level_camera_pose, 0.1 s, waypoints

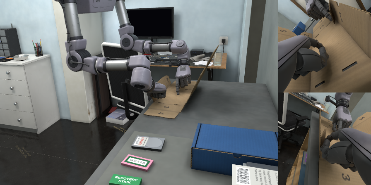R 51 444 1079, 3 96 28, 61 -24 75, 0, tips 33 78 95, 27 112 121, 5 40 64, -11 38 59, -27 36 54. L 209 455 1231, 11 97 -21, 32 17 93, 0, tips 33 -78 95, 26 -109 122, 5 -40 64, -11 -38 59, -27 -36 54. Base. Camera 1297, -2 34 94, 100 5 0
R513611520503596528561476575000t500500500i500500500m500500500r500500500l500500500 L552614558511597479532517593000t500500500i500500500m500500500r500500500l500500500 B500500500

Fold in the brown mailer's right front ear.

R514610518504596528562476575000 L552616559512598483532513594000t500499500i498518504
